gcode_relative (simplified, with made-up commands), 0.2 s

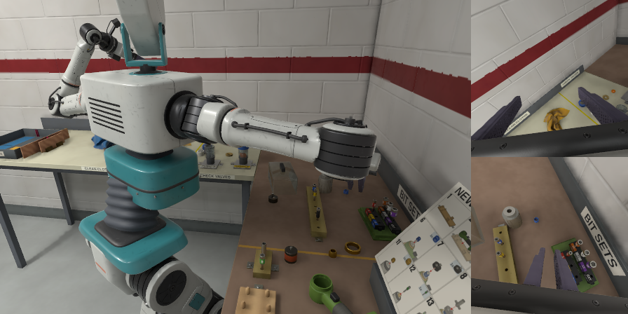R 488 -452 115, 54 5 -84, 11 -99 1, 21. L 359 482 467, 88 15 -45, 4 -97 -25, 128. Base. Camera -379 -713 564, 69 62 -38, 66 -75 -2

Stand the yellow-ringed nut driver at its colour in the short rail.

T1 G91 G1 X-6.1 Y46.1 Z-1.5 A0.2 B-0.1 C-0.9 S20.7
